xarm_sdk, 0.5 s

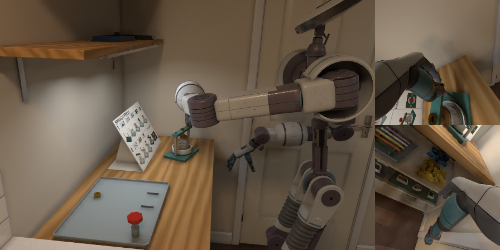R 232 -385 752, -9 -6 -99, 99 -14 -8, 119, tips 21 -14 152, 30 130 154, 6 130 155. L 561 -381 1036, 1 0 -100, -11 99 0, 15, tips 28 -42 152, 30 -74 152, 5 -80 153. Base. Camera 454 1233 1555, 7 -95 -31, -100 -8 3
right.set_servo_cartesian([231.6, -385.4, 752.3, -175.1, 4.2, 82.0])
right.set_gripper_position(850)
right.move_thumb(21.4, -13.6, 151.9)
right.move_index(29.9, 129.6, 153.6)
right.move_middle(5.8, 130.3, 154.5)
left.set_servo_cartesian([561.1, -380.8, 1035.8, -179.8, 0.5, -173.7])
left.set_gripper_position(106)
left.move_thumb(28.1, -41.6, 152.1)
left.move_index(30.4, -73.7, 152.0)
left.move_middle(4.8, -80.1, 153.3)
base.move(0.0, 0.0, 0.0)

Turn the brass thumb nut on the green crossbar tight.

right.set_servo_cartesian([231.8, -385.2, 752.3, -175.1, 4.2, 82.0])
right.move_thumb(21.2, -13.5, 151.9)
right.move_index(30.0, 129.5, 153.6)
right.move_middle(5.7, 130.2, 154.5)
left.set_servo_cartesian([575.1, -359.8, 1074.9, -179.9, 0.5, -168.4])
left.set_gripper_position(243)
left.move_thumb(23.7, -30.3, 152.4)
left.move_index(30.4, -84.7, 153.8)
left.move_middle(5.3, -88.2, 153.8)
base.move(-0.1, 0.1, 0.0)
